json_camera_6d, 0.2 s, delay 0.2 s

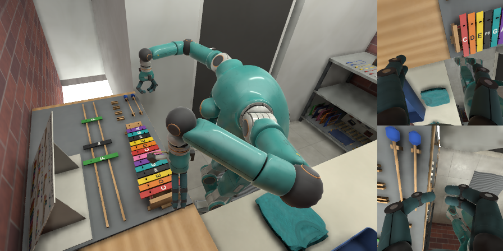R -251 -200 1337, -9 76 65, 79 -35 51, 16, tips 0 -17 129, 12 16 130, -12 16 131. L -35 170 670, -7 76 65, -12 -65 75, 126, tips 0 75 145, 12 -74 147, -12 -74 147. Base. Camera 1646, 8 -76 -65
{"right": {"position": [-0.251, -0.200, 1.337], "rotation": [-0.608, -0.556, 0.567, 0.789, -0.345, 0.508], "gripper": 0.016, "thumb": [0.000, -0.017, 0.129], "index": [0.012, 0.016, 0.130], "middle": [-0.012, 0.016, 0.131]}, "left": {"position": [-0.035, 0.170, 0.670], "rotation": [-0.990, 0.024, -0.142, -0.123, -0.651, 0.749], "gripper": 0.126, "thumb": [0.000, 0.075, 0.145], "index": [0.012, -0.074, 0.147], "middle": [-0.012, -0.074, 0.147]}, "base": [0.000, 0.000, 0.000]}

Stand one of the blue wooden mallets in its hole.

{"right": {"position": [-0.336, -0.179, 1.321], "rotation": [-0.464, -0.607, 0.645, 0.882, -0.246, 0.403], "gripper": 0.016, "thumb": [0.000, -0.017, 0.129], "index": [0.012, 0.016, 0.131], "middle": [-0.012, 0.016, 0.131]}, "left": {"position": [-0.035, 0.170, 0.670], "rotation": [-0.990, 0.025, -0.141, -0.123, -0.652, 0.748], "gripper": 0.126, "thumb": [0.000, 0.075, 0.145], "index": [0.012, -0.074, 0.147], "middle": [-0.012, -0.074, 0.147]}, "base": [0.000, 0.000, 0.000]}
